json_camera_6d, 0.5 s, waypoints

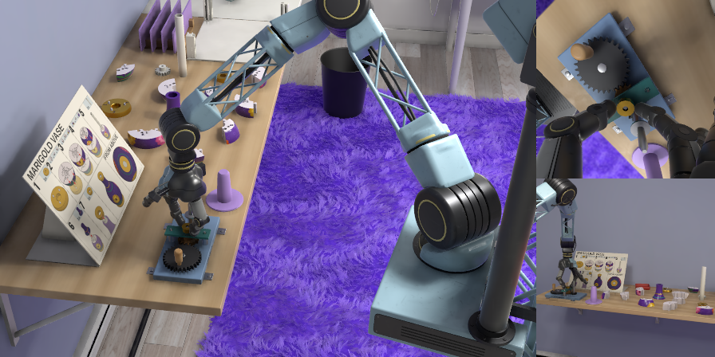R -202 111 2025, 0 80 60, -70 -43 57, 27, tips 0 -26 176, 30 124 157, 0 24 178, -30 118 163. Base. Camera 1388, 0 -80 -60
{"arm": {"position": [-0.202, 0.111, 2.025], "rotation": [-0.717, 0.423, -0.555, -0.697, -0.429, 0.574], "gripper": 0.027, "thumb": [0.000, -0.026, 0.176], "index": [0.030, 0.124, 0.157], "middle": [0.000, 0.024, 0.178], "ring": [-0.030, 0.118, 0.163]}, "base": [0.000, 0.000, 0.000]}

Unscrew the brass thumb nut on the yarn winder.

{"arm": {"position": [-0.202, 0.112, 2.025], "rotation": [-0.647, 0.462, -0.607, -0.763, -0.386, 0.519], "gripper": 0.007, "thumb": [0.000, -0.014, 0.172], "index": [0.030, 0.119, 0.162], "middle": [0.000, 0.007, 0.172], "ring": [-0.030, 0.119, 0.162]}, "base": [0.000, 0.000, 0.000]}
